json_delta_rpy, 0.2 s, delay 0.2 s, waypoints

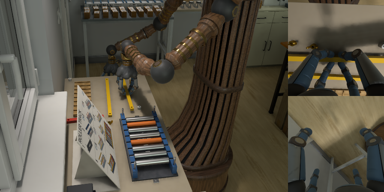R 417 -621 558, 0 0 -100, 0 100 0, 195, tips 0 -110 179, 109 0 179, 0 109 179, -109 0 179. L 483 -49 812, 0 0 -100, -60 80 0, 27, tips 0 24 178, 23 2 178, -2 -23 178, -24 -2 178. Base. Camera 992 1494 1753, -32 -80 -51, -93 35 3

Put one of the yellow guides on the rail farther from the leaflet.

{"right": {"position": {"x": -0.2, "y": 0.3, "z": 0.5}, "rotation": {"roll": -0.1, "pitch": -0.1, "yaw": 0.0}, "index": {"index_x": -0.1, "index_y": 0.0, "index_z": 0.0}, "middle": {"middle_x": 0.0, "middle_y": -0.1, "middle_z": 0.0}, "ring": {"ring_x": 0.1, "ring_y": 0.0, "ring_z": 0.0}}, "left": {"position": {"x": -4.6, "y": 121.0, "z": 62.5}, "rotation": {"roll": 0.0, "pitch": 0.2, "yaw": 0.0}, "grip": 0.06, "thumb": {"thumb_x": 0.0, "thumb_y": -8.5, "thumb_z": -4.1}, "index": {"index_x": -12.0, "index_y": -5.1, "index_z": -6.0}, "middle": {"middle_x": 5.1, "middle_y": 13.0, "middle_z": -5.9}, "ring": {"ring_x": 13.0, "ring_y": 6.2, "ring_z": -6.0}}}
